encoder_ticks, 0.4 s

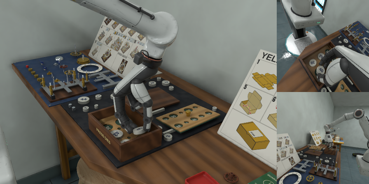R joints 12 24 94 -20 92 -159, 545 -114 68, 6 -37 -93, -47 81 -36, 33, tips 22 39 176, 34 94 178, 9 94 178, -14 59 84, -31 57 77. Torso joints 469. Base. Camera 178 -754 555, 44 78 -45, 87 -49 1
2184,2324,3118,1826,3098,244,33,22,39,176,34,94,178,9,94,178,-14,59,84,-31,57,77,469,0,0,2048

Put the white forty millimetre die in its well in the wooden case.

2188,2339,3114,1831,3085,245,18,22,44,175,33,92,178,9,92,177,-14,60,84,-30,57,77,469,0,0,2048
